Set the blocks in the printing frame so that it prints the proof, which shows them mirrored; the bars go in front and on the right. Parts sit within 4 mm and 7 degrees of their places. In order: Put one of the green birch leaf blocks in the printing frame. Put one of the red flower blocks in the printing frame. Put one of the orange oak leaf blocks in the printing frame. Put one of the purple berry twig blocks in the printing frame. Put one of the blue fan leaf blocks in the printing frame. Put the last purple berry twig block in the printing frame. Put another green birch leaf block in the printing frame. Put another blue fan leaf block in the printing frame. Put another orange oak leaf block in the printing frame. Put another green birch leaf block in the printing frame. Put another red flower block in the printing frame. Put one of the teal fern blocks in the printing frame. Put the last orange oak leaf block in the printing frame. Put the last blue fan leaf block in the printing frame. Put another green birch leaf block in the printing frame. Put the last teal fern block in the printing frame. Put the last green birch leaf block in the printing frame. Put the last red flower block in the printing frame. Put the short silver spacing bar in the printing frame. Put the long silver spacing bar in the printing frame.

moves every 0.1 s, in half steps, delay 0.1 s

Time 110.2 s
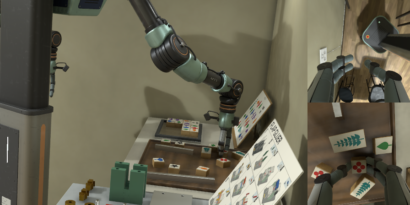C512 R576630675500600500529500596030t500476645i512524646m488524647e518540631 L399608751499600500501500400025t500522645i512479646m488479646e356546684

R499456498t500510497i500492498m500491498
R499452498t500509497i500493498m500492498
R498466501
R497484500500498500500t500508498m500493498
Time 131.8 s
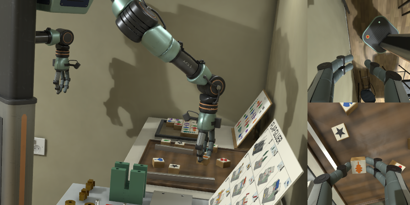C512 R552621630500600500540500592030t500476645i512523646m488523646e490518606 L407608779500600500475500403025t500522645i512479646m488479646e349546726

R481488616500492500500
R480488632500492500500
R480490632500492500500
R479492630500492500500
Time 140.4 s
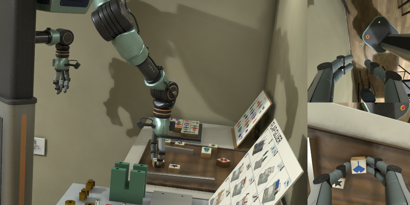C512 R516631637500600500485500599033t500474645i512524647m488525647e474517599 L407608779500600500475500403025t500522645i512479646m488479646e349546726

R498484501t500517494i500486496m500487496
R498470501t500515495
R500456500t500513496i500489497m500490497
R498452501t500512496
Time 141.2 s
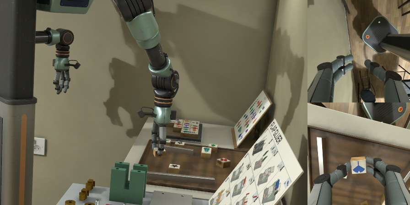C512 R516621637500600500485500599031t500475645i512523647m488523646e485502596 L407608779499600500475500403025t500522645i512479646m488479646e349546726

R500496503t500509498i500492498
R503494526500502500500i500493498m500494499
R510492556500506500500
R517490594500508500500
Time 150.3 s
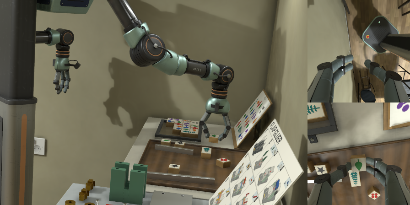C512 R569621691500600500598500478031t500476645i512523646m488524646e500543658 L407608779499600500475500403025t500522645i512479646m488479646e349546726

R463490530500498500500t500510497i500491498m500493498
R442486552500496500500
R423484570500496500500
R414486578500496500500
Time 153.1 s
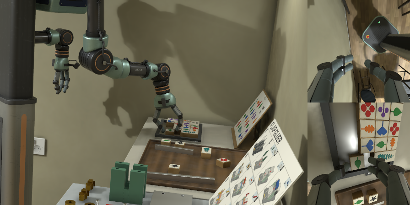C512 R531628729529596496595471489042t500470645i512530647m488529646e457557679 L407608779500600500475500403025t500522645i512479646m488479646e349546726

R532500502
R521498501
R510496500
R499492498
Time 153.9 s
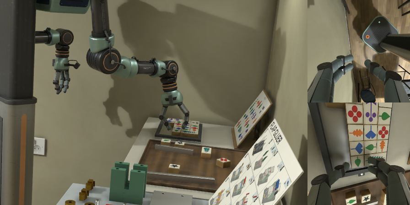C512 R535622729520598497597480489043t500470646i512530647m488529646e464556679 L407608780500600500475500403025t500522645i512479646m488479646e349546726

R499484498
R496498498500500503500
hold
hold
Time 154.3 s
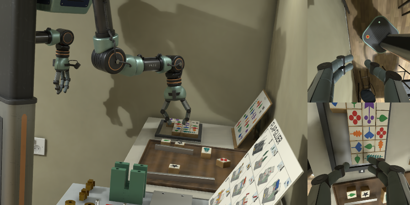C512 R535620729516599498598484489043t500470646i512530647m488529646e466556679 L407608779500600500475500403025t500522645i512479646m488479646e349546726

hold
hold
R502500499
hold
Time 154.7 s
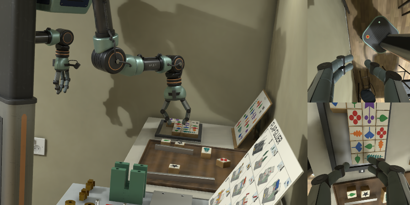C512 R536620729516599498598484489043t500470646i512530647m488529646e466556679 L407608779500600500475500403025t500522645i512479646m488479646e349546726

R500500497
hold
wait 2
R508492481501516502500t500492500i500508500m500508500
R519484459500534503500t500483500i500516500m500517500
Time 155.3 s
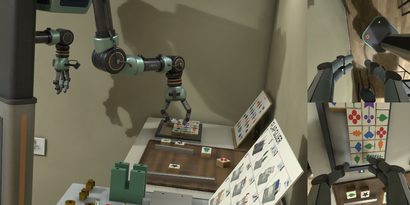C512 R536620729516599498598484488043t500470646i512530647m488529646e467556678 L407608780500600500475500403025t500522645i512479646m488479646e349546726

R533478432501556504500t500481500i500518500m500519500
R540478416502568506500
R544480405505578506500
R546484404505580506500
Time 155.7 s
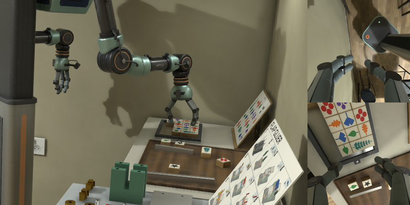C512 R543616715511599493585488450080t500451646i512547647m488548647e476555667 L407608780500600500475500403025t500522645i512479646m488479646e349546726

R543492406505578506500
R544496408507578505500
R543502406508578504500
R543508406507578502500
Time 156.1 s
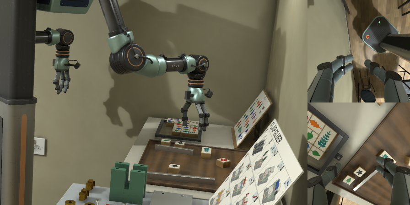C512 R552615696503600494546494411082t500450646i512549647m488549646e487549651 L407608779500600500475500403025t500522645i512479646m488479646e349546726

R541514408508576501500
R537518416507570499500
R530516435506554501500
R517508463503532500500
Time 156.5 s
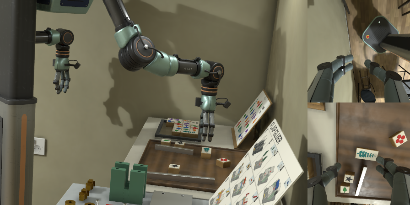C512 R561619678500600499496499400082t500449646i512549647m488549646e493543641 L407608779500600500475500403025t500522645i512479646m488479646e349546726

R507502484502516499500
hold
hold
hold
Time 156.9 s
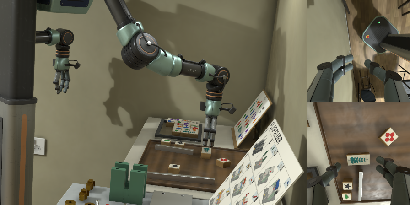C512 R563620674500600500485500401082t500449646i512549647m488549646e494542639 L407608779499600500475500403025t500522645i512479646m488479646e349546726

hold
hold
R496496501
R494496502
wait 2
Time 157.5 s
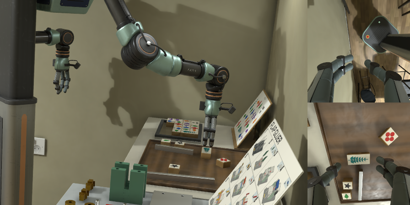C512 R562620675500600500486500401082t500449646i512549647m488549646e494542639 L407608779499600500475500403025t500522645i512479646m488479646e349546726

hold
R497524500
R498548501
R498552501
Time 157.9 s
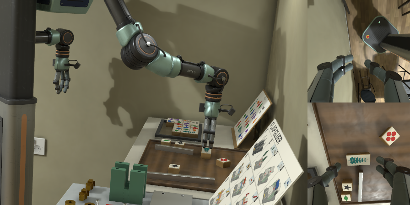C512 R562625675500600500485500401082t500449646i512549647m488549646e493543642 L407608779500600500475500403025t500522645i512479646m488479646e349546726

R498540501t500506500i500497500m500495500
R497522500i500496500
R497510500m500495500
R499502498i500496500m500495500
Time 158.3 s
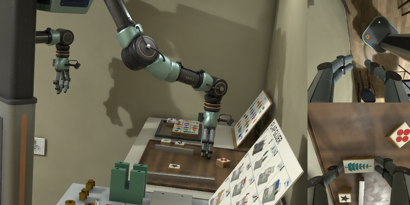C512 R562631675500600500485500401074t500454646i512546647m488545646e494544645 L407608779499600500475500403025t500522645i512479646m488479646e349546726

Ri500496500
Rt500502500i500496500
R498494501t500501500i500500499m500499500
R498482501t500509499i500494499m500493499
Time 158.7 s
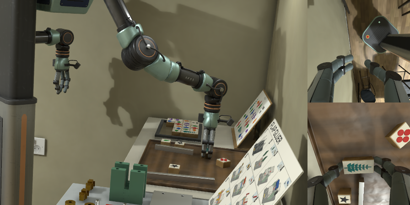C512 R562631675500600500486500401070t500455646i512542647m488542646e494544646 L407608779499600500475500403025t500522645i512479646m488479646e349546726

R497468500t500518498i500488499m500486499
R497456500t500520497i500486498m500484498
R497450500t500515498i500489499m500487499
R497464500t500513498i500490499m500489499
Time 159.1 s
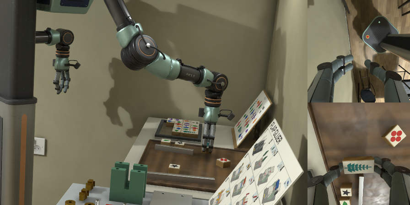C512 R562623675500600500486500401066t500458645i512541646m488541646e493543641 L407608779499600500475500403025t500522645i512479646m488479646e349546726

Rt500509499i500493500m500491500
Rt500507500i500495500m500493500
Rt500506500i500496500m500494500
Rt500505500m500495500
Rt500506500m500494500
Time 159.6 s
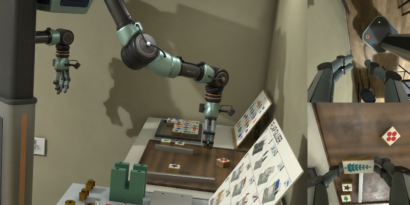C512 R562622675500600500486500401068t500456646i512541647m488541647e493543640 L407608779499600500475500403025t500522645i512479646m488479646e349546726

R493496508500492500500t500508500i500495500m500493500
R488494520500476500500t500509499
R480490536500454500500i500494500m500492499
R473488553500434500500
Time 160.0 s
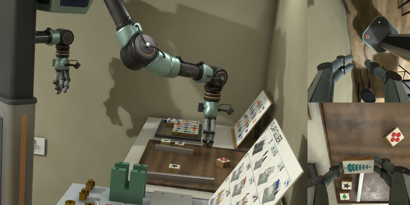C512 R560621678500600500502500400067t500457646i512542647m488541647e492544642 L407608779499600500475500403025t500522645i512479646m488479646e349546726

R468488562500422500500t500508499
R465490565500418500500
R465492565500416500500t500507500i500495500m500494500
R466492563500418500500
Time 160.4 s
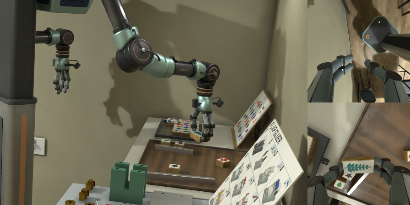C512 R554620691500600500555500417067t500457645i512541647m488541647e488548649 L407608779499600500475500403025t500522645i512479646m488479646e349546726

R466492566500416500500i500496500
R467494565500418500500i500495499
R466496566500416500500t500508499i500494499m500493499
R466496563500418500500t500509499m500492499
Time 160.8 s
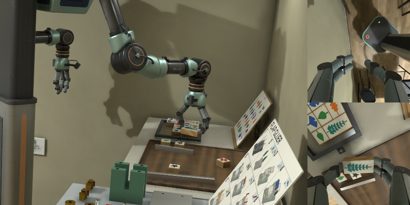C512 R547619705500600500592500461067t500457646i512541647m488541647e483552659 L407608779499600500475500403025t500522645i512479646m488479646e349546726

R465496565500416500500
R465498565500416500500t500508499i500495500m500493499
R467500565500416500500
R466500566501416502500t500507500m500494500
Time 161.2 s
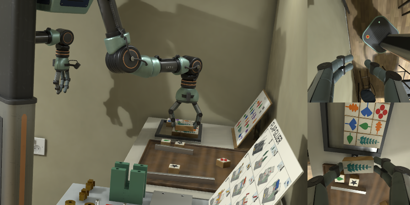C512 R541619718500600499598500520067t500457645i512541647m488541647e478554670 L407608779500600500475500403025t500522645i512479646m488479646e349546726

R466500563501416502500i500495500
R466502563500416500500
R465504565500416500500m500493499
R465504565500416500500t500508499
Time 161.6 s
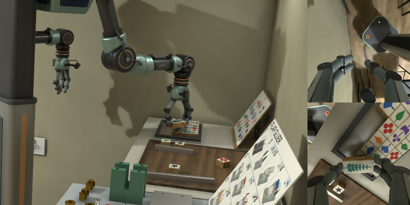C512 R534620731500600499571501571067t500456646i512541647m488541647e474554681 L407608779500600500475500403025t500522645i512479646m488479646e349546726

R466506563502416499500t500509499i500494499
R469506561502420499500
R473504553500432500500t500508499
R480502536500452500500
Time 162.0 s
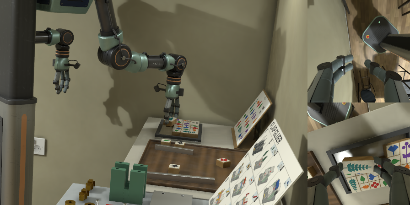C512 R528621743500600500527500596067t500457646i512541646m488541647e470553688 L407608780500600500475500403025t500522645i512479646m488479646e349546726

R488510517500474500500t500507499i500495500
R498522507i500496500m500494500
R501532502t500507500
R503532497
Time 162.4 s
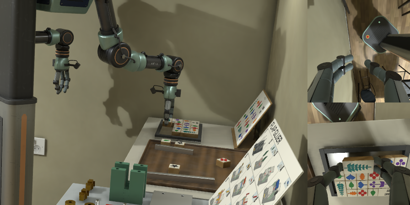C512 R527625747500600499511501599068t500457645i512541646m488541647e471551693 L407608779500600500475500403025t500522645i512479646m488479646e349546726

R502524496
R502514499i500495500
R502508499t500504500i500498500m500497500
Rt500500499i500499500m500499500
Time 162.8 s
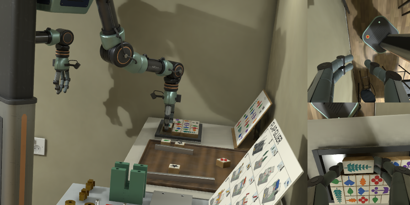C512 R527630747500600500511500599068t500456646i512542647m488541647e472551693 L407608780500600500475500403025t500522645i512479646m488479646e349546726

Rt500498500i500502500m500502500
R499498498504500499500t500497500i500503500m500503500
R497496497510500500500t500497500i500504500m500504500
R496492495519500498500t500497500i500504500m500504500
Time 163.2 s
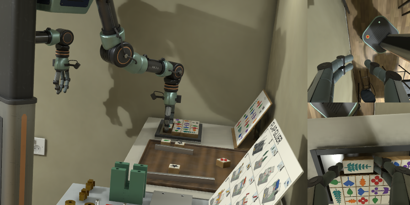C512 R527630747500600503512497599073t500453645i512544647m488544647e471552692 L407608780500600500475500403025t500522645i512479646m488479646e349546726

R495488494523500497500t500498500
R496488495526500497500i500502500m500502500
R501490504522500498500
R506496521
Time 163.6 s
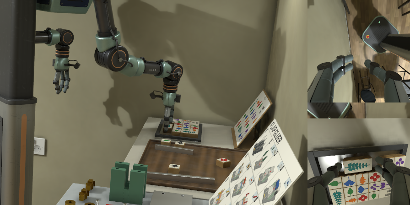C512 R527628747502598519511481598078t500452645i512547647m488547647e468555684 L407608779500600500475500403025t500522645i512479646m488479646e349546726

R510498531
R511498532
R507498525
R504498515
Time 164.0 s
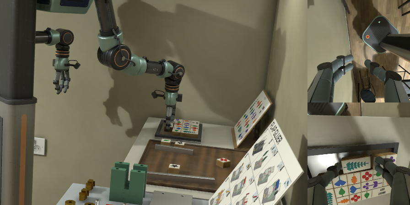C512 R529628753502598520511480597078t500451645i512547647m488547647e471553688 L407608780499600500475500403025t500522645i512479646m488479646e349546726

R501494504
R498490494t500501500
R498476491496500501500
R498458494486500501500
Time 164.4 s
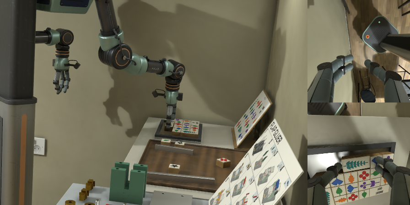C512 R529626752502598519511481597078t500451645i512547647m488547647e471553689 L407608779500600500475500403025t500522645i512479646m488479646e349546726

R499454498483500501500
R499474498
R499490498
hold
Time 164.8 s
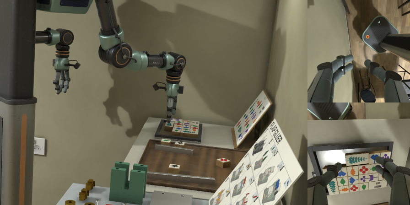C512 R529620752501599512511488599078t500451645i512547647m488547647e471552692 L407608780500600500475500403025t500522645i512479646m488479646e349546726

hold
hold
hold
R500500497
hold
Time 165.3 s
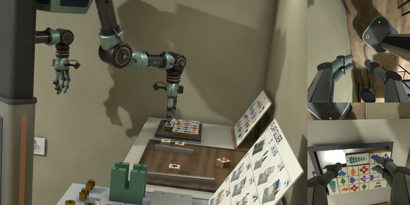C512 R529620752501599512511488599078t500451645i512547647m488547647e471552692 L407608779500600500475500403025t500522645i512479646m488479646e349546726

hold
hold
R496490475497500500500t500508500i500492500m500492500
R494482448496500501500t500512500i500488500m500489500
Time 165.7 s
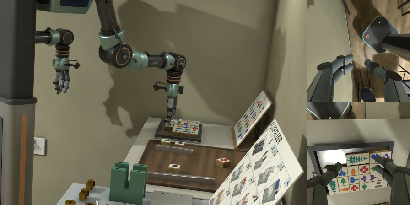C512 R529620751501599511511489599075t500453645i512546647m488545647e470552691 L407608780500600500475500403025t500522645i512479646m488479646e349546726

R491478415496500501500i500488500m500488500
R489478394496500501500t500502500i500499500m500499500
R487482382493500501500t500507499i500495499m500494499
R487488379491500502500t500503500i500496500m500496500
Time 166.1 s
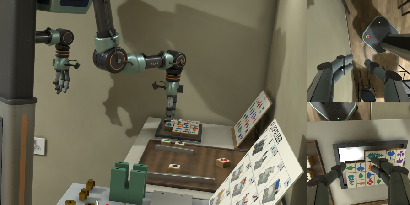C512 R528615731501600507512492599057t500463645i512537647m488536647e466556675 L407608779500600500475500403025t500522645i512479646m488479646e349546726

R487498382491498502500t500505500i500495500m500495500
R488506384493498501500t500507499i500495499m500494499
R487514385493500501500t500516497i500488498m500488498
R489518394494500502500t500500501i500499500m500500501
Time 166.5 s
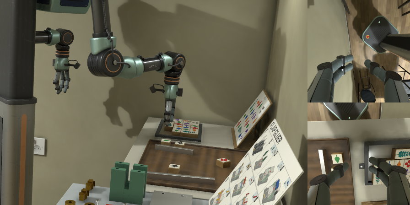C512 R525616707501600502511498599038t500473644i512529646m488528646e465556653 L407608779500600500475500403025t500522645i512479646m488479646e349546726

R490516418496500501500t500495501i500503501m500503501
R495510450497500500500
R496504480
hold
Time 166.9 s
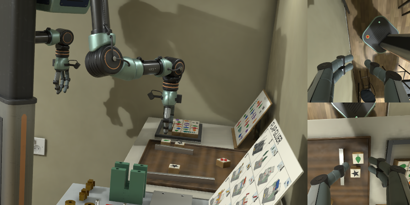C512 R524619694500600500511500599045t500468645i512531646m488530647e466553641 L407608779500600500475500403025t500522645i512479646m488479646e349546726

R498500501m500501500
hold
R499502498
R500524500
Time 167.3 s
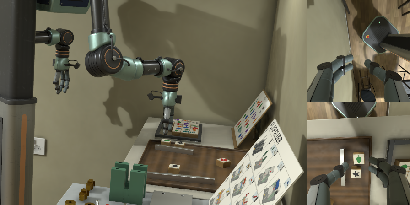C512 R524619695500600500511500599046t500468645i512531646m488531647e465553642 L407608779500600500475500403025t500522645i512479646m488479646e349546726

R500548500
R498552501500502500500
R498538501t500504500i500496500m500495500
R498522501i500495500
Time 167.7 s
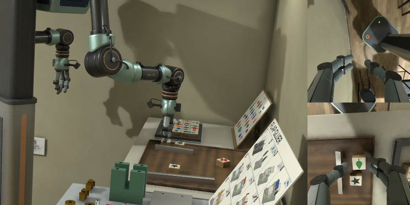C512 R524629695500600500512500599045t500468645i512531646m488530647e464554645 L407608779500600500475500403025t500522645i512479646m488479646e349546726

R497512500t500505500m500495500
Rt500505500i500495500m500495500
Rt500504500i500496500
Rt500505499i500495499m500495499
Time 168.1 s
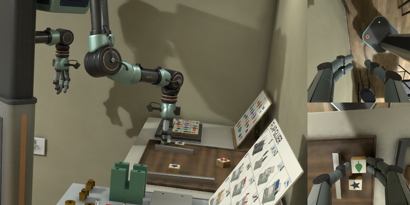C512 R524630695500600500512500599034t500474645i512525646m488525647e464554646 L407608779500600500475500403025t500522645i512479646m488479646e349546726

R500496500t500513496i500491497m500490497
R500484500t500518493i500487496m500486495
R500470500t500515495i500489497m500488496
R497456500
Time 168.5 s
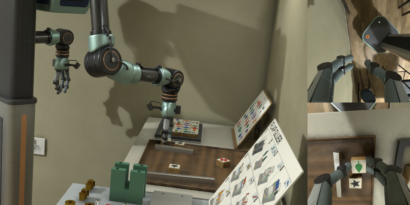C512 R524628695500600500512500599030t500476645i512524646m488523646e464554645 L407608779500600500475500403025t500522645i512479646m488479646e349546726

R497452500t500513496m500488497
R499466498m500489497
R499486498
Rt500512496i500490498
